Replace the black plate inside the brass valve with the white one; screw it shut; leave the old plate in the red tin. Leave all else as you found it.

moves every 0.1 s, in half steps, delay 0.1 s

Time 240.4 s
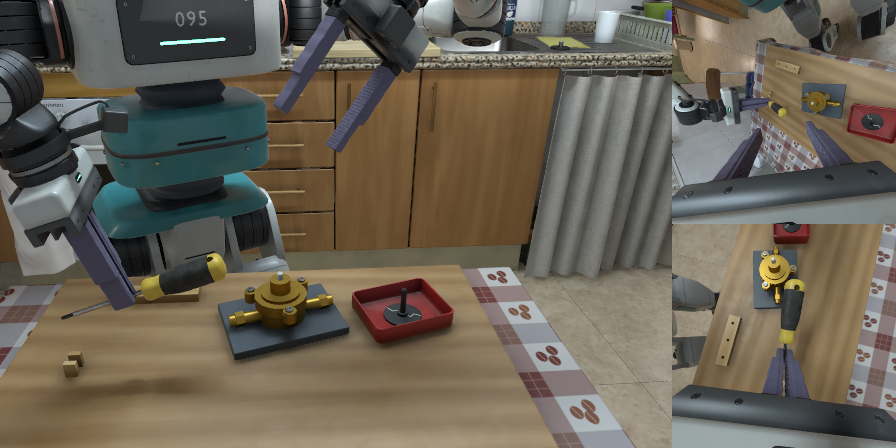C527 R434597386518598505513502401005e348521390 L493549410445577467566564539080e562525495

R467544490495508520500
R484550496497506510500
R491546500500502504500
R498536499
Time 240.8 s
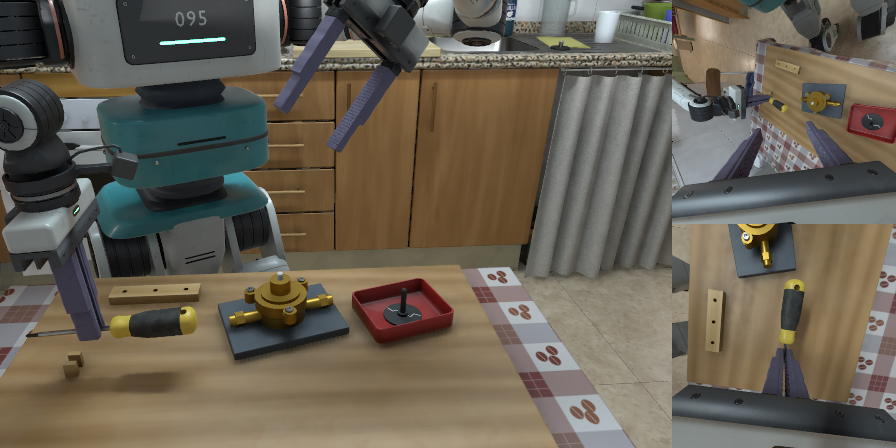C527 R428606384506600501507500400005e350523388 L493549410445577467566564539080e562525495

R500522500
R500510500
hold
hold
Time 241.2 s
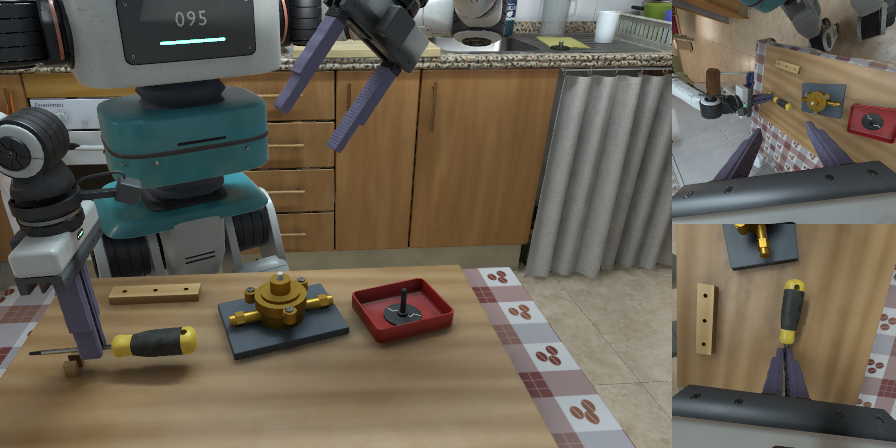C527 R427612384505600501507501400005e351525388 L493549410445577467566564539080e562525495

hold
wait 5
R500508500
R500516500
R499518502
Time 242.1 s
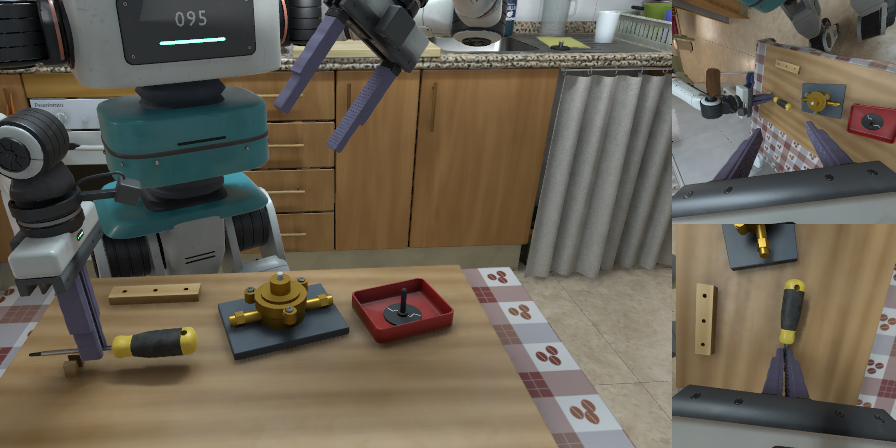C527 R427613384505600501507500400005e351526388 L493549410445577467566564539080e562525495

R499518502
R500516500
R500512500
R500506500
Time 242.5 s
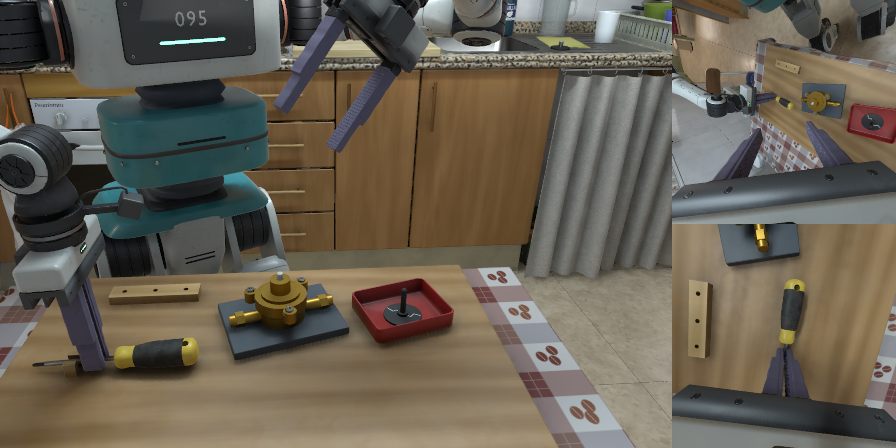C527 R427617384505600501507500400005e352528387 L493549410445577467566564539080e562525495

hold
hold
R500500500498500499521
hold
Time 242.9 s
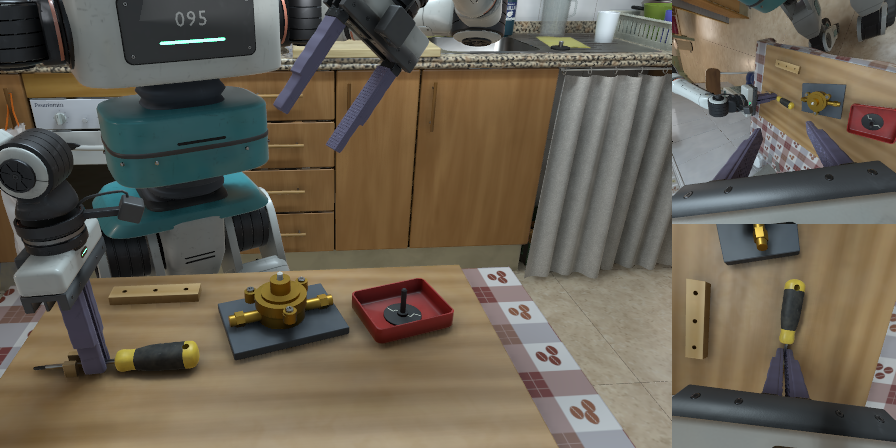C527 R427617384506600500507500400005e352528387 L493549410445577467566564539080e562525495

hold
hold
hold
hold
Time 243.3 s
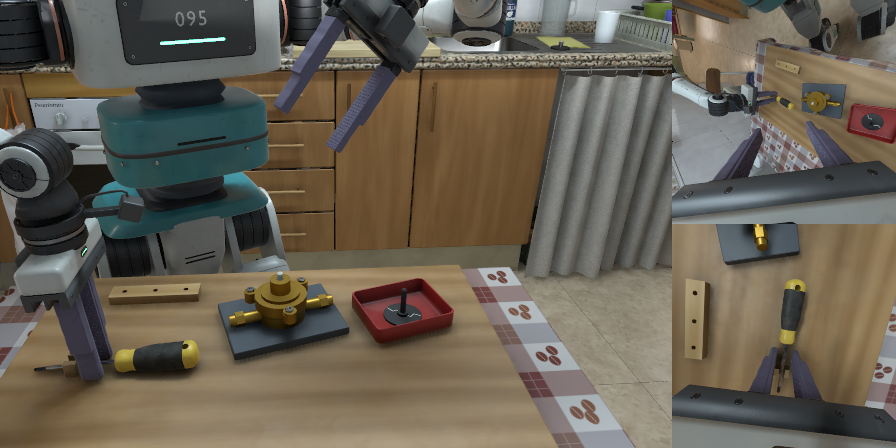C527 R427617384506600500507500400026e352528388 L493549410445577467566564539080e562525495

R500496500
R500480500
R499458502500500500540e494478504
R496430507500500500540e487468507
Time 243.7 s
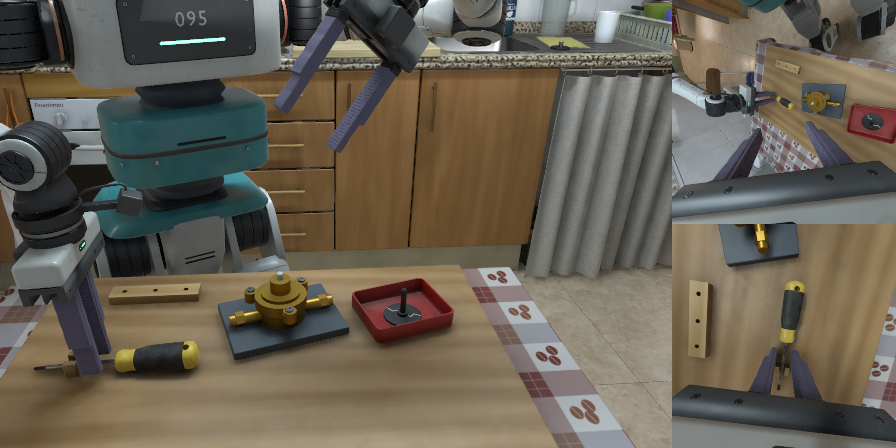C527 R427614384506600500507500400026e351527388 L493549410445577467566564539080e562525495

R493414514502502501540e484466510
R491416518502500501540 L499500502
R490428515500500500540
R493448510500500500531
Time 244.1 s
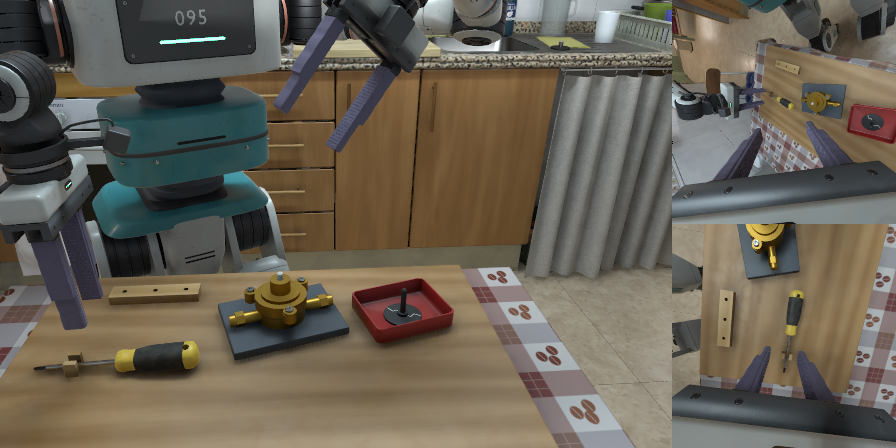C527 R426596387506600500507500400060e348520390 L493549410444577467566564539080e562525495

R496466507
R498484504
hold
R500500500
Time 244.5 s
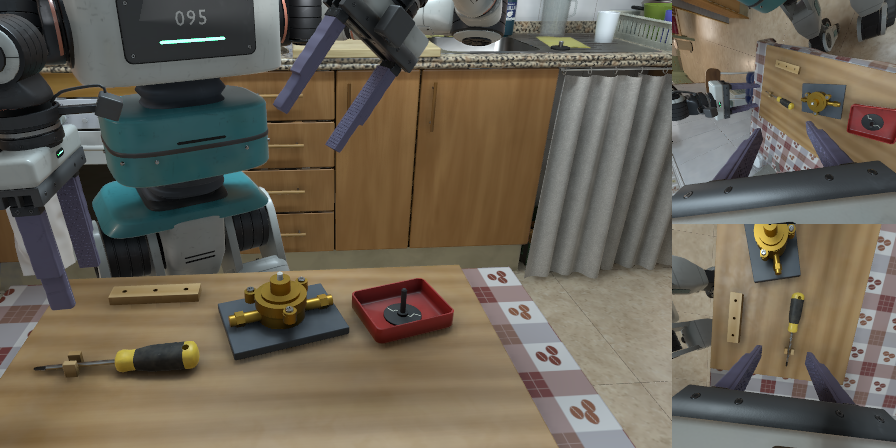C527 R425590388506600500507500400080e346518391 L493549410444576467566564539080e562525495

hold
hold
hold
hold
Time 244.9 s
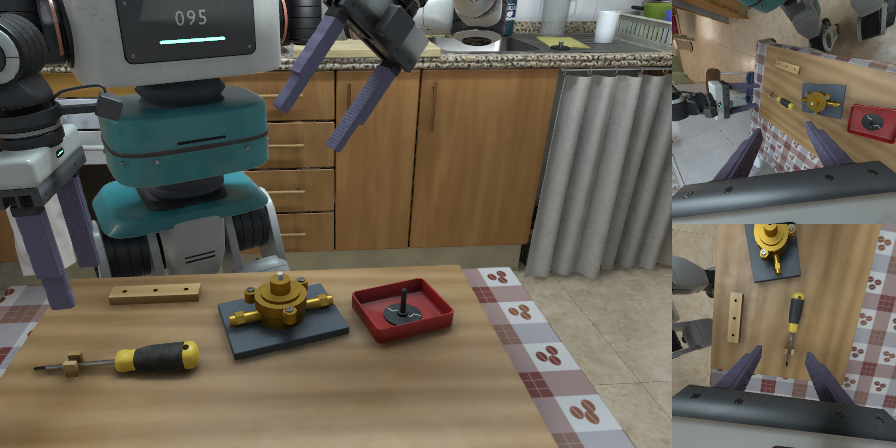C527 R425590388506600500507500400080e346518391 L493549410445577467566564539080e562525495

hold
hold
hold
hold
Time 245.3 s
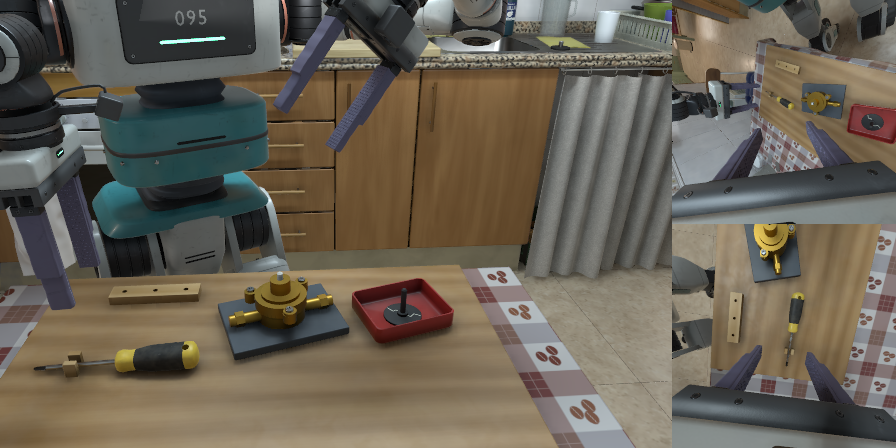C527 R425590388506600500507500400080e346518391 L493549410445577467566564539080e562525495

done
